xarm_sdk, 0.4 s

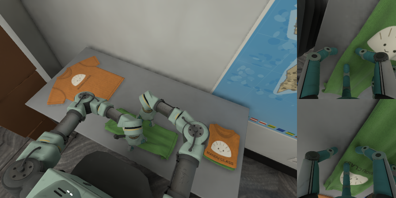R 521 26 24, 0 0 -100, -100 1 0, 52, tips 0 -34 146, 30 17 147, -30 17 147. L 367 27 24, 0 1 -100, 51 86 1, 52, tips 0 34 146, 29 -17 146, -30 -17 146. Base. Camera 160 -128 888, 49 21 -85, 43 -90 3
right.set_servo_cartesian([521.1, 26.0, 23.7, -179.8, 0.2, -90.5])
right.set_gripper_position(312)
right.move_thumb(0.0, -33.8, 146.4)
right.move_index(29.8, 16.9, 146.7)
right.move_middle(-29.7, 17.1, 146.6)
left.set_servo_cartesian([366.6, 27.1, 23.7, 179.6, -0.2, 149.5])
left.set_gripper_position(312)
left.move_thumb(0.0, 34.2, 146.3)
left.move_index(29.4, -16.9, 146.3)
left.move_middle(-29.6, -16.9, 146.4)
base.move(0.0, 0.0, 0.0)

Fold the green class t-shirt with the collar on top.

right.set_servo_cartesian([520.9, 26.4, 17.3, -179.8, 0.2, -90.5])
right.set_gripper_position(310)
right.move_thumb(0.0, -34.3, 146.6)
right.move_index(29.7, 17.1, 146.9)
right.move_middle(-30.0, 17.1, 146.8)
left.set_servo_cartesian([366.4, 27.1, 20.8, 179.6, -0.2, 149.5])
left.set_gripper_position(310)
left.move_index(29.7, -16.9, 146.5)
left.move_middle(-29.4, -16.8, 146.5)
